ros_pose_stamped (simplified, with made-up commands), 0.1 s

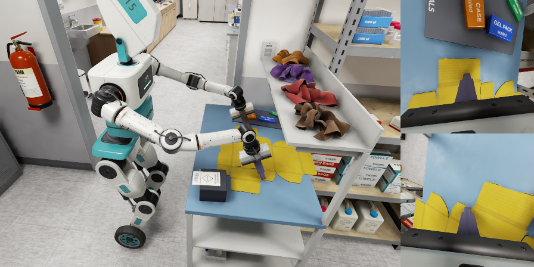R 730 -225 838, 41 4 -91, -90 -13 -41, 0. L 679 138 837, 39 5 -92, 91 13 39, 0. Base. Camera 520 -1021 1621, -9 81 -58, 99 12 2
right_pose: {position: {x: 0.7296, y: -0.2250, z: 0.8377}, orientation: {x: -0.737, y: 0.642, z: -0.145, w: 0.154}}
right_gripper: {position: 0.0000}
left_pose: {position: {x: 0.6795, y: 0.1378, z: 0.8374}, orientation: {x: 0.642, y: 0.740, z: 0.149, w: 0.133}}
left_gripper: {position: 0.0000}
base: {forward: 0.0000, left: 0.0000, turn_left: 0.000}

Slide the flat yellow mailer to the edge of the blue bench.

right_pose: {position: {x: 0.7288, y: -0.2185, z: 0.8322}, orientation: {x: -0.739, y: 0.640, z: -0.137, w: 0.159}}
left_pose: {position: {x: 0.6780, y: 0.1407, z: 0.8312}, orientation: {x: 0.643, y: 0.742, z: 0.147, w: 0.123}}
base: {forward: 0.0000, left: -0.0002, turn_left: -0.001}
